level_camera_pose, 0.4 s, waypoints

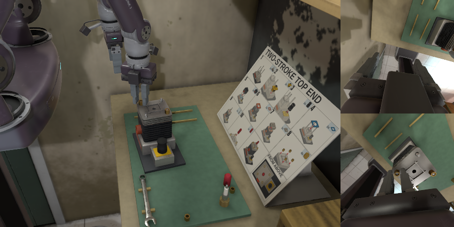R -92 501 778, 0 100 0, 96 0 -28, 21. L -190 457 945, 0 100 0, 30 0 -95, 94. Base. Camera 677, 0 58 81, 100 0 0
R477625444500600500596500472021 L452614486500600500530500405094 B500500500

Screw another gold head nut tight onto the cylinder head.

R477625445500600500597500523021 L452614486499600500531501405094
